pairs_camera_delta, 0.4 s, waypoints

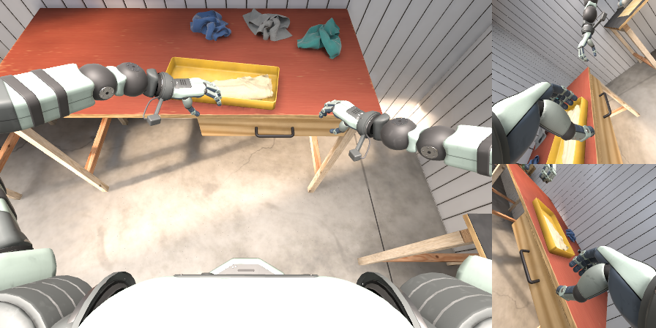R 238 -120 685, -21 13 97, -51 -86 1, 40, tips 13 13 104, 18 66 105, 3 65 106, -11 66 102. L -107 -157 654, 32 34 89, -89 43 15, 55, tips 12 -5 104, 17 -73 105, 4 -73 105, -10 -73 102. Base. Head 0 62. Camera 1515, 0 -47 -88

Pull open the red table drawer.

R: position x=-89 y=+35 z=+106 rotation rx=+11.7 ry=+6.4 rz=+23.0 thumb thumb_x=+0 thumb_y=+0 thumb_z=+0 index index_x=+0 index_y=+0 index_z=+0 middle middle_x=+0 middle_y=+0 middle_z=+0 ring ring_x=+0 ring_y=+0 ring_z=+0 | L: position x=+0 y=+0 z=+0 grip=+1 thumb thumb_x=+0 thumb_y=+0 thumb_z=+0 index index_x=+0 index_y=+0 index_z=+0 middle middle_x=+0 middle_y=+0 middle_z=+0 ring ring_x=+0 ring_y=+0 ring_z=+0 | head pan=+0.1 tilt=-0.1
